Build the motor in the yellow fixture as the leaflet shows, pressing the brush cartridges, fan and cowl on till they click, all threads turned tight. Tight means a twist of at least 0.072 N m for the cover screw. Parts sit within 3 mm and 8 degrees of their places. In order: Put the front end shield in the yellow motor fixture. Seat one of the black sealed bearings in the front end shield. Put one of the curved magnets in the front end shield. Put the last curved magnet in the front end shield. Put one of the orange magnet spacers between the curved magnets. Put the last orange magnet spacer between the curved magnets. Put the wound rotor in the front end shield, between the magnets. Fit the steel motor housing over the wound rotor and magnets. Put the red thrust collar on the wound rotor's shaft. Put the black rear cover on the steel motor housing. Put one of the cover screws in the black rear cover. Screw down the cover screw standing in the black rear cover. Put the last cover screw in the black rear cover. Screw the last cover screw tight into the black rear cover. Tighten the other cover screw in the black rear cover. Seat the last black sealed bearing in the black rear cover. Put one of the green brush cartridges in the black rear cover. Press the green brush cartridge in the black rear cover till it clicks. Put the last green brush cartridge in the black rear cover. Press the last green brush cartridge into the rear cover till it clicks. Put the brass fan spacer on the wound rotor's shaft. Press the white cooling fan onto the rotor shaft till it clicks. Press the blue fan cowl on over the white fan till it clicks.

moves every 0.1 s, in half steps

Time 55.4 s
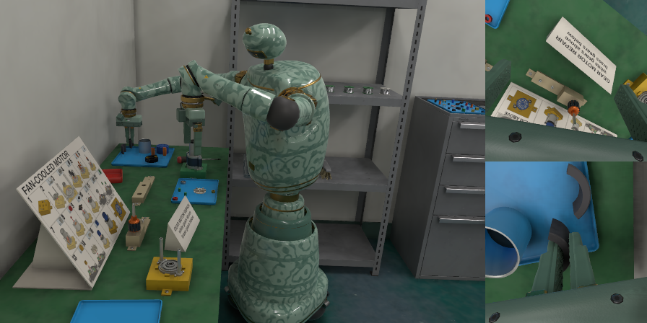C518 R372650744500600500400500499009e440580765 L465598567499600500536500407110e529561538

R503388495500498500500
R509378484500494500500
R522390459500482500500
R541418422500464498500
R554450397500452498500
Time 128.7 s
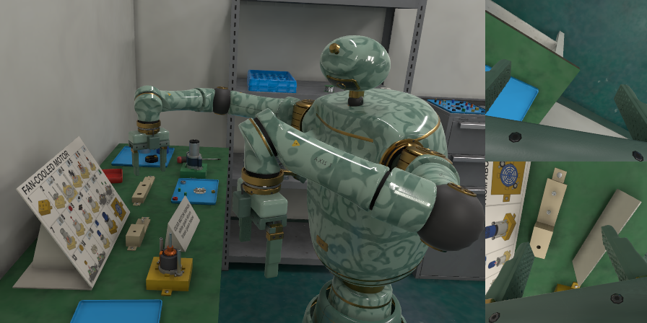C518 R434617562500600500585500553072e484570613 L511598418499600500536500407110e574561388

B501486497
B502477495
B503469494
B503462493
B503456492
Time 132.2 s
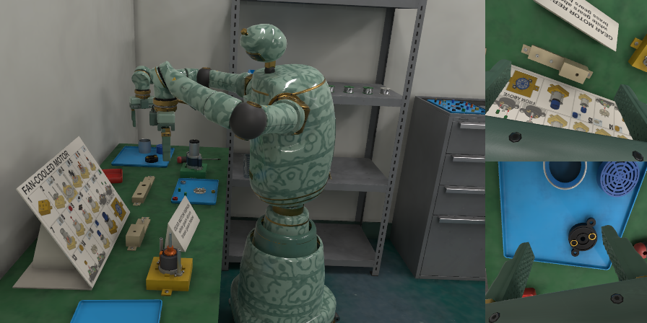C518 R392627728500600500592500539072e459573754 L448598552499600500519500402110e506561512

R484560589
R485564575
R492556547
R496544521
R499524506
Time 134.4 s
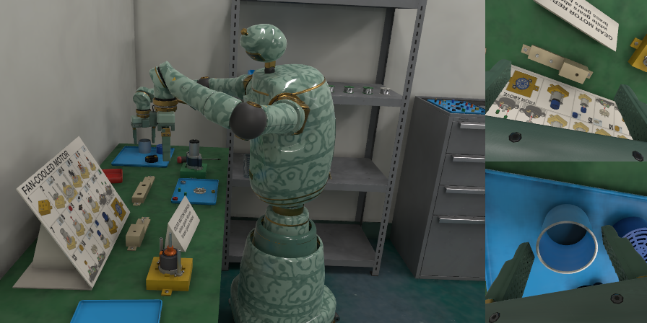C518 R390651741500600500592500539072e460584753 L448598552499600500519500402110e506561512

R502498500500500500481
hold
hold
hold
R500490502500500500494
R500474502
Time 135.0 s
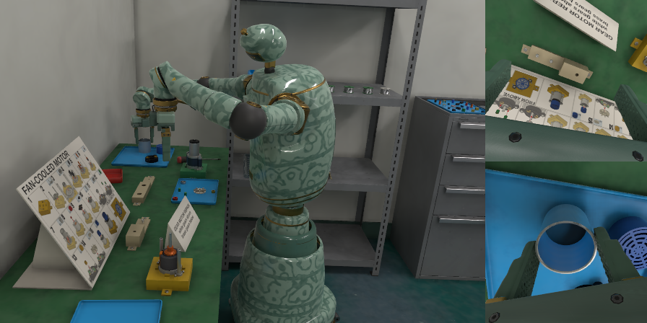C518 R390650741500600500592500539058e460583753 L448598552500600500519500402110e506561512

R502448500
R502420500
R500394500
R500380500
R503378485
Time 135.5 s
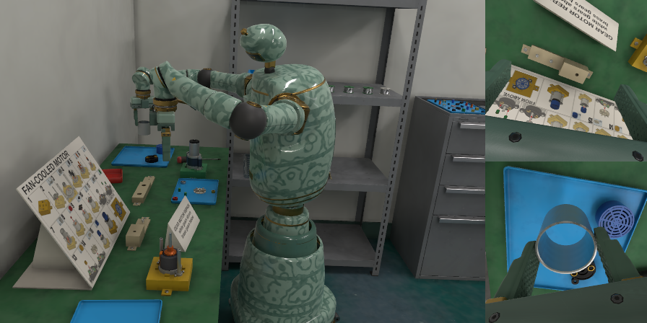C518 R390629741500600500592500539058e461574755 L448598552499600500519500402110e506561512

R506384462
R510404430
R516432403
R519458386500498500500
R519478377
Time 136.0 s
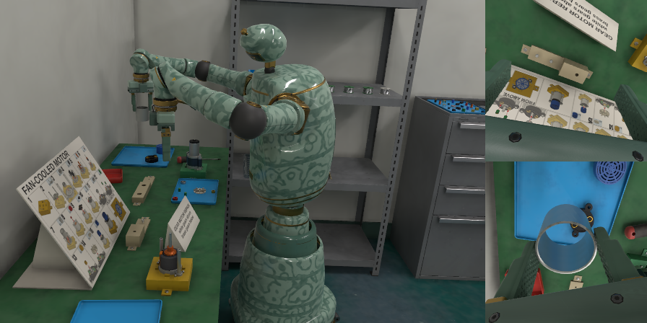C518 R393607719499600500592500540058e458565751 L448598552500600500519500402110e506561512

R520490375
R520496373500498500500
R522498375
R522500375498498498500
R520498375498498498500
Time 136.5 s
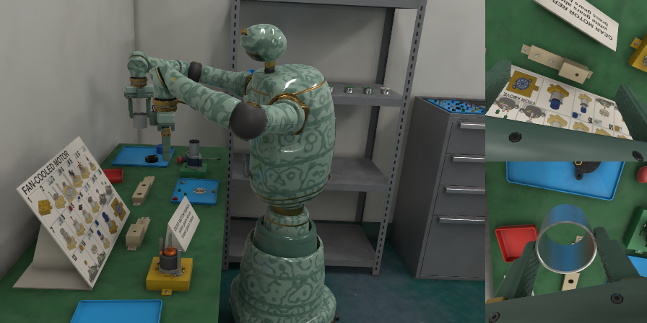C518 R398606689500600500591500541058e448565738 L448598552499600500519500402110e506561512

R520498375
R520498375500498500500
R520498375
R521498377498498502500
R519498386498498502500
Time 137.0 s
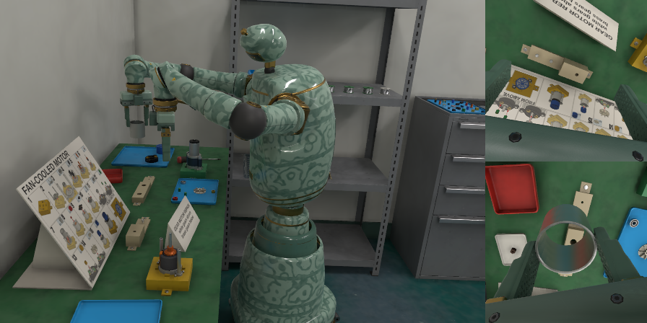C518 R403606653500600500591500543058e440565715 L448598552499600500519500402110e506560512

R514498405
R510498432
R507498464
R503498487
hold
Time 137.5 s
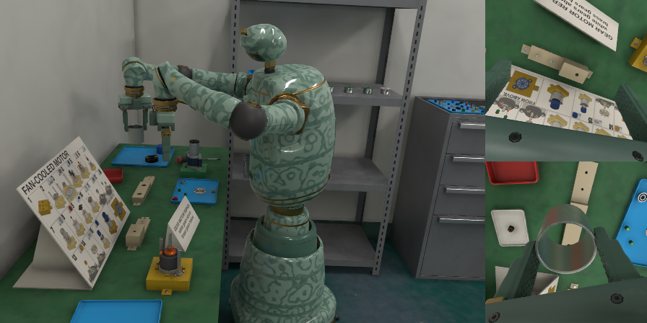C518 R405607640500600500590500543058e439565702 L448598552499600500519500402110e506561512

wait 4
R500496502
hold
hold
R502498502
hold
hold
B500504502
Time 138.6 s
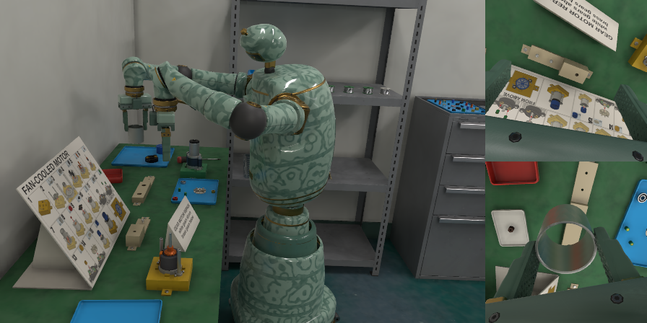C518 R405606640500600500590500543058e439565703 L448598552499600500519500402110e506561512

B499510505
B499517508
B498524511
B498531514
B497537517
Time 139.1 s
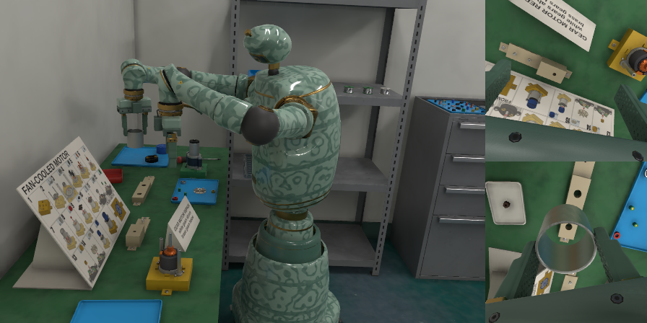C518 R408607623500600500589500546058e439565689 L455598537500600500523500403110e513561501

B497543520
B496548523
B496552525
B495555526
B495559528
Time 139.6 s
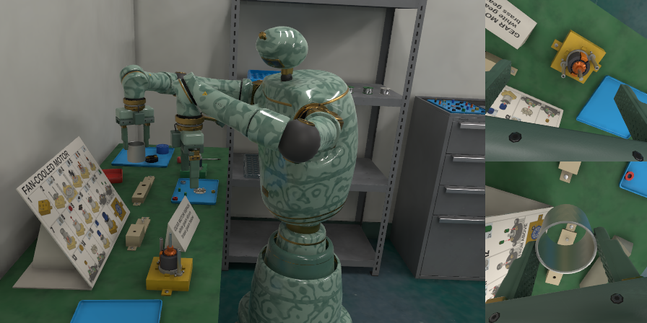C518 R417607589500600500585500553058e444565655 L470598506500600500530500405110e532561473

B495560529
B495561529
B495561528
B495560528
B495558528
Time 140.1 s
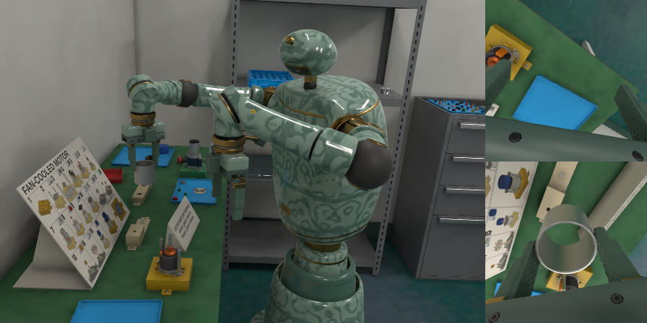C518 R435607539500600500578500563058e453565612 L498598464499600500541500409110e560561441

B495556527
B496553525
B496548523
B497543520
B497538517
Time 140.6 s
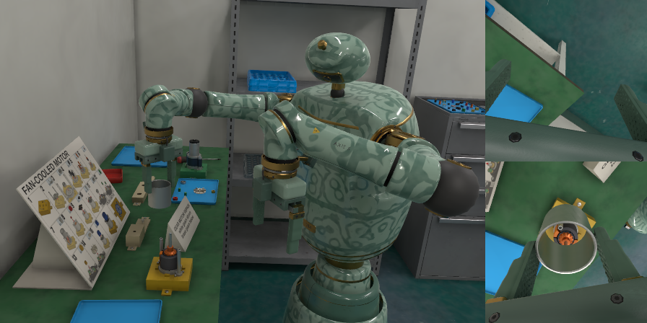C518 R451606507500600500573500569058e464565577 L520598437499600500548501412110e587561417

B498532515
B498525512
B499518509
B499512506
hold
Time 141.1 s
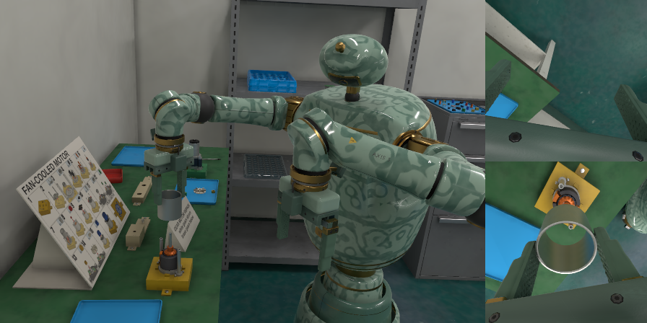C518 R460606491500600500570500572058e470565562 L531598424499600500552500415110e599561406

hold
hold
hold
hold
hold
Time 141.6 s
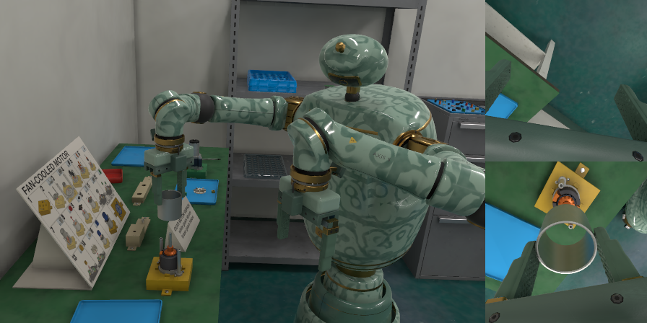C518 R460607491500600500570500572058e470565562 L531598424499600500552500415110e599561406

hold
R500500502
R502514502
R502534502
R500560502
R501576504
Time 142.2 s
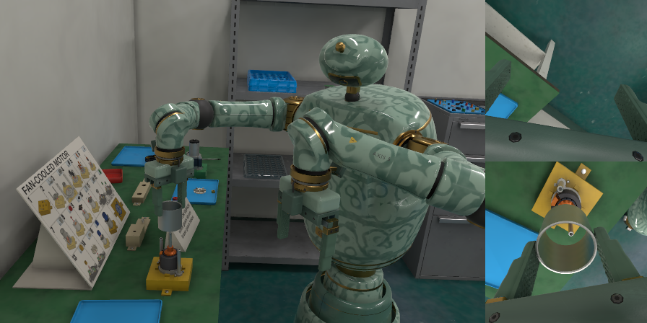C518 R460616492500600500570500572058e470570562 L531598424499600500552500415110e599561406

R503568503
R500546502
R502522500
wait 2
R500496502
R500498502
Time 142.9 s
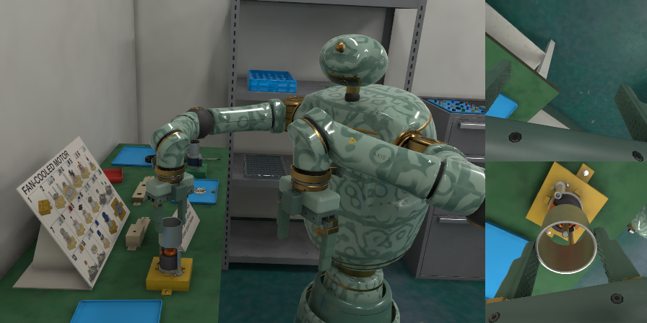C518 R460625492500600500570500572058e470577563 L531598424499600500552500415110e599561406

R500502502
R498506502
R498508502
R500510500
R500510500
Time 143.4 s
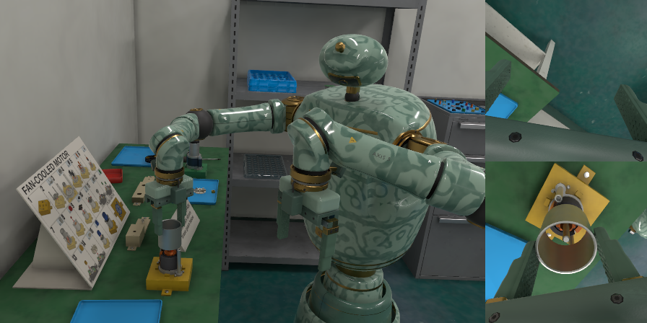C518 R460627492500600500570500572058e470578563 L531598424499600500552500415110e599561406

R500510500
R500508502
R502508502
R502510502
R502510500
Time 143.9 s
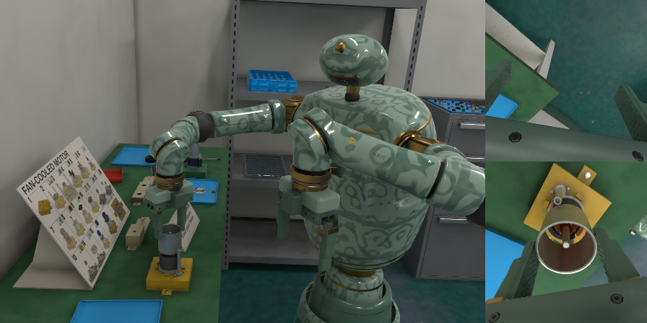C518 R460630492500600500570500572058e470580563 L531598424499600500552500415110e599561406

R500508500
R500508500
R500510502
R502510502
R502510502
